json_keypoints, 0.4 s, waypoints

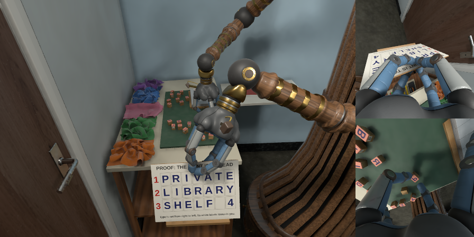R 528 -174 837, 0 0 -100, -97 -26 0, 28, tips 0 -24 179, 146 0 158, 0 24 179, -146 0 158. L 587 402 1028, 48 43 -76, 58 49 65, 4, tips 0 12 175, 11 0 175, -1 -12 176, -11 -1 175. Base. Camera 575 835 1484, 9 -83 -55, -100 -6 -8
{"right": {"points": [528.7, -173.5, 956.8, 551.3, -167.5, 836.7, 505.1, -179.8, 836.9], "thumb": [0.0, -23.6, 178.9], "index": [145.9, 0.0, 157.7], "middle": [0.0, 23.8, 178.9], "ring": [-145.9, 0.0, 157.7]}, "left": {"points": [529.9, 350.0, 1119.6, 594.3, 408.0, 1035.7, 580.5, 396.4, 1020.5], "thumb": [0.0, 11.5, 175.2], "index": [10.7, 0.2, 175.2], "middle": [-1.0, -11.7, 175.6], "ring": [-11.2, -1.1, 175.4]}, "base": [0.0, 0.0, 0.000]}

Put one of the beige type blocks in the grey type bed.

{"right": {"points": [529.4, -173.7, 943.1, 552.4, -168.0, 823.1, 506.1, -180.0, 823.1], "index": [145.4, 0.0, 157.1], "middle": [0.0, 23.7, 178.4], "ring": [-145.4, 0.0, 157.1]}, "left": {"points": [529.8, 349.6, 1120.0, 593.2, 406.9, 1035.1, 581.5, 397.1, 1022.2], "thumb": [-2.0, -11.3, 158.3], "index": [-22.3, -13.8, 147.2], "middle": [7.0, 24.2, 145.6], "ring": [23.8, 6.9, 145.5]}, "base": [0.1, -0.2, 0.000]}
